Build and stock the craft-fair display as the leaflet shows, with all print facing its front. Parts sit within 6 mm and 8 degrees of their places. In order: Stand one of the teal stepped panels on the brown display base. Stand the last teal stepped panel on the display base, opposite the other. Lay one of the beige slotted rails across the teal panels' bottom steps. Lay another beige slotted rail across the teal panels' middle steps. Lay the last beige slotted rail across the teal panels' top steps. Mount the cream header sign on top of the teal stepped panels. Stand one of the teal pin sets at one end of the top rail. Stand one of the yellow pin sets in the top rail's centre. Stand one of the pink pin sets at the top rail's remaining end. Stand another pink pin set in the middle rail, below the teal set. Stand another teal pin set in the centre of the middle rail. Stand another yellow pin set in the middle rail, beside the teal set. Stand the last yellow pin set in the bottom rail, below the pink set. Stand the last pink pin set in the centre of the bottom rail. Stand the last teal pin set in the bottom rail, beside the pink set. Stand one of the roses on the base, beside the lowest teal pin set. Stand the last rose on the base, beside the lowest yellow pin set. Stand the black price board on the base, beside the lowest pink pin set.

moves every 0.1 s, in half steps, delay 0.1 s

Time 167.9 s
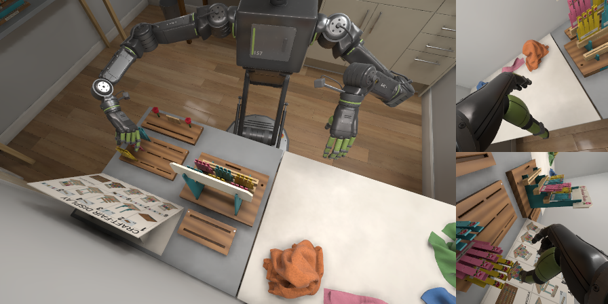C563 R395682348477577441593500464044t515506624i515588626m507543575r490540566l479539559e411637450 L584661340500600501521499598096t515512623i521394624m504394625r487393622l472396602e652652386

R463516509
R487502506
hold
hold
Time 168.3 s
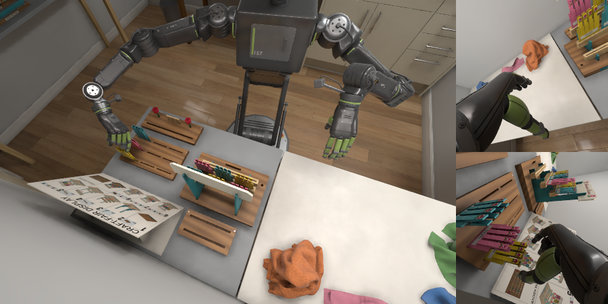C563 R385687350477577441593500464044t515506624i515588626m507543575r490540566l479539559e412638446 L584662340500600501521499598096t515512623i521394624m504394625r487393622l472396602e652651386

hold
hold
hold
R504496500
R506496499
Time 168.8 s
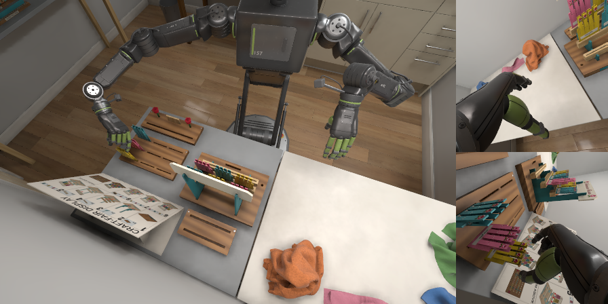C563 R385687350477577441593500464044t515506624i515588626m507543575r490540566l479539559e412638446 L584661340500600501521499598096t515512623i521394624m504394625r487393622l472396602e652651386

hold
hold
hold
R502510503
R502524503
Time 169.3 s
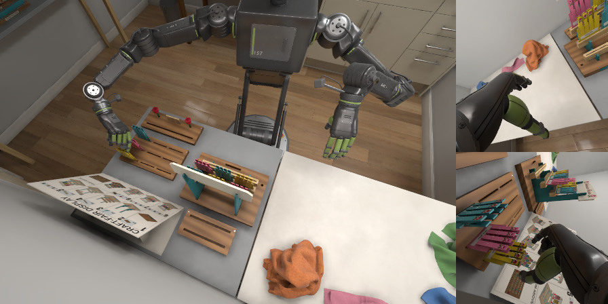C563 R386687349477577441593500464044t515506624i515588626m507543575r490540566l479539559e412638446 L584661340500600501521499598096t515512623i521394624m504394625r487393622l472396602e652651386

R501528502
R501524502
R503512501
hold
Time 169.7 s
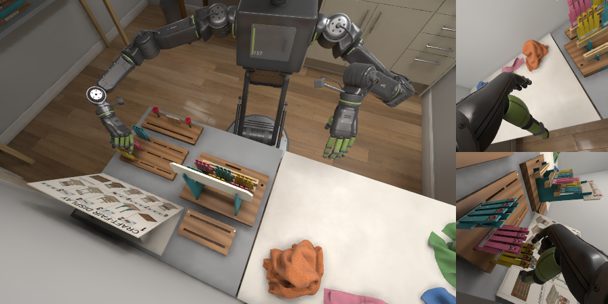C563 R386693350477577441593500464044t515506624i515588626m507543575r490540566l479539559e413641445 L584661340500600501521499598096t515512623i521394624m504394625r487393622l472396602e652651386

hold
Rt500506500i500496500
hold
R501498502i500496500
Rt501505500i500496500
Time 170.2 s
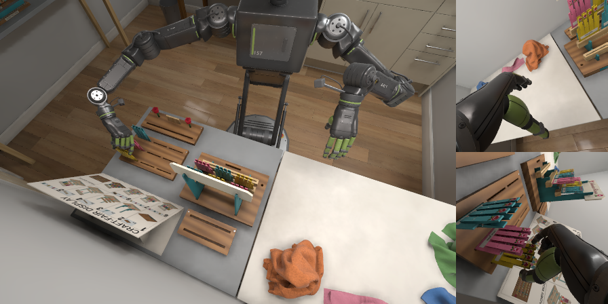C563 R386693349477577441593500464039t515510624i515585626m507543575r490540566l479539559e413641445 L584661340500600501521499598096t515512623i521394624m504394625r487393622l472396602e652651386

Ri500496500
Rt500503500i500495500
Rt500498500i500495500
Rt500503500i500496500m500500499
Rt501509499i501492499m500500497r500500498l500501498
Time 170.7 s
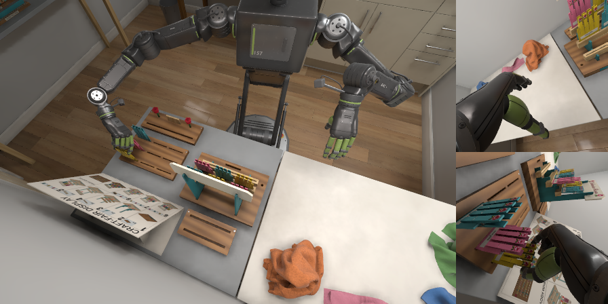C563 R386693349477577441593500464034t515513624i515581626m507543575r490540566l479539559e413641445 L584661340500600501521499598096t515512623i521394624m504394625r487393622l472396602e652651386

Rt501515499i501490499r500500497l501500497
Ri501489499m500500497
Rt501515498i501487498m500500497r500500497l501500497
Rm500500497r500500497
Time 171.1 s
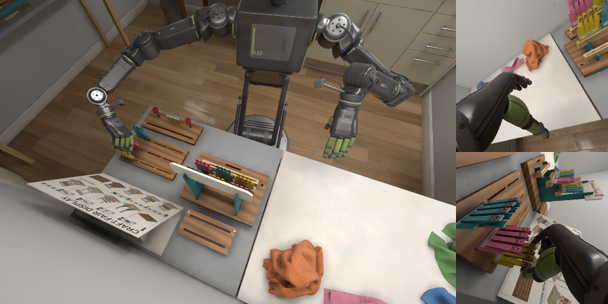C563 R386693349477577441593500464032t515515624i515580626m507544571r490540563l479539557e413641445 L584661340500600501521499598096t515512623i521394624m504394625r487393622l472396602e652651386

Ri501486498m500500497l500500498
Rm500500497r500500497l500500498
R504494502
R503478501t501513498m500500497r500501497l500501498
R506462501
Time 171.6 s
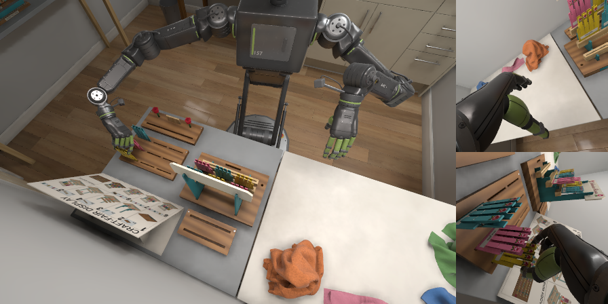C563 R386693349477577441593500464031t515515624i515579625m507544567r490540559l479539554e413641445 L584661340500600501521499598096t515512623i521394624m504394625r487393622l472396602e652651386

R528454499m500500497l500501498
R554454497m500501498r499501499
R578458494
R592460490
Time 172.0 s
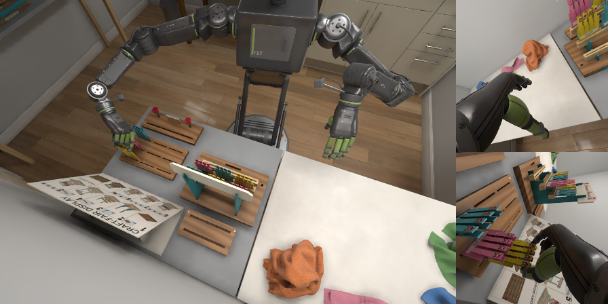C563 R391685349477577441593500464032t515515624i515579625m507544564r490541557l479541552e411637450 L584661340500600501521499598096t515512623i521394624m504394625r487393622l472396602e652651386

R600464490m500501499r500501499l500501499
R600466490
R600470490e498484504
R603472488
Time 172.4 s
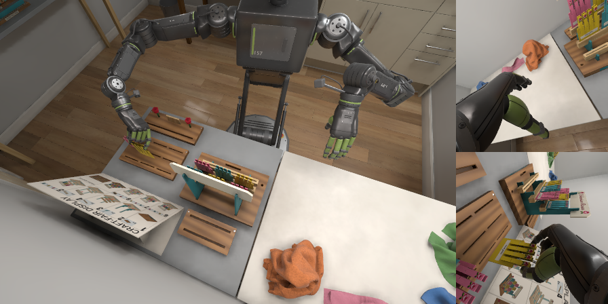C563 R412677347476577441593501463032t515515624i515579625m507545563r490542556l478541551e411634455 L584662340500600501521499598096t515512623i521394624m504394625r487393622l472396602e652651386

R603472488
R601476489
R601478489499500498500
R603480488
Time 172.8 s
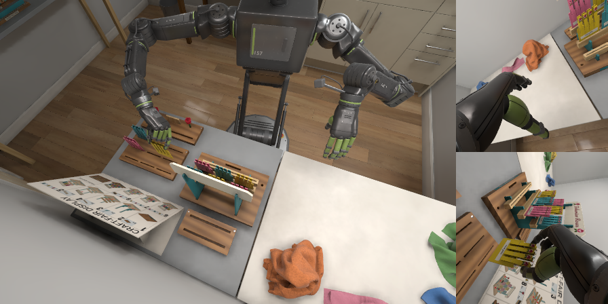C563 R434672344476577441593501464032t515515624i515579625m507545562r490542556l478542551e411632452 L584661340500600501521499598096t515512623i521394624m504394625r487393622l472396602e652652386

R603482488
R602486486
R604490485
R602498486e518504435
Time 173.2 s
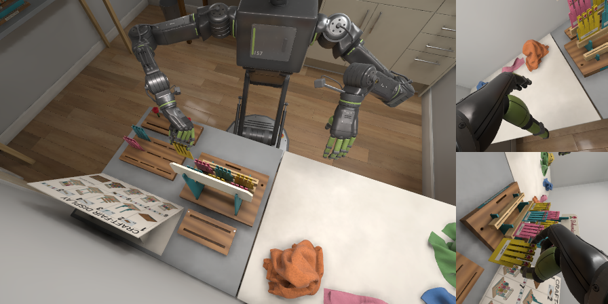C563 R454669341476577441593501464032t515515624i515579625m507545562r490542556l478542551e412634443 L584661340500600501521499598096t515512623i521394624m504394625r487393622l472396602e652652386

R594510484
R582522484
R550530490
R521530496
